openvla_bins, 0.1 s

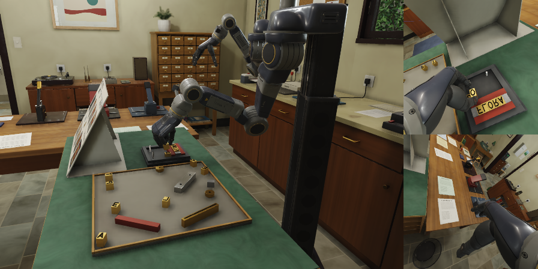R 18 -371 1519, -2 95 32, -96 -11 27, 96, tips 15 -12 123, 21 106 124, 4 106 125, -13 107 122, -28 104 102. L -136 34 1082, 5 77 64, 93 -27 25, 8, tips 15 -30 124, 15 -61 126, 6 -45 62, -10 -43 56, -22 -42 51. Base. Camera 446, 2 -95 -32

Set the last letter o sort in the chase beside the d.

128 128 128 128 128 128 255 128 128 128 128 128 128 128 128 128 128 128 128 128 128 128 127 132 129 128 128 128 0 128 128 128 128 128 128 128 128 128 128 128 128 128 128 128 128 128 128
